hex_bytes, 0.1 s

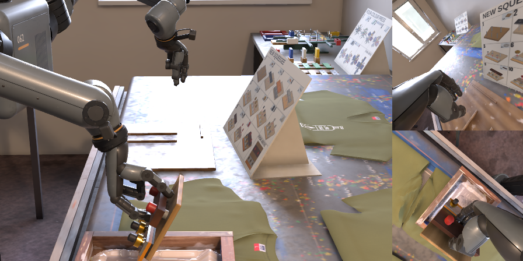R -69 503 1094, 86 50 1, -50 86 0, 30, tips 17 24 123, 26 70 125, 6 70 125, -14 43 56. L -54 464 1879, -1 100 1, -26 0 -96, 21, tips 17 -28 124, 25 -65 125, 6 -65 125, -13 -40 67. Base. Camera 657, 0 32 95, 100 0 0

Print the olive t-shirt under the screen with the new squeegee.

7FB86F7587C6804808D89800800800800800800800800800800800800800800800800800800C7D800800800800800800800800800800800800800800800
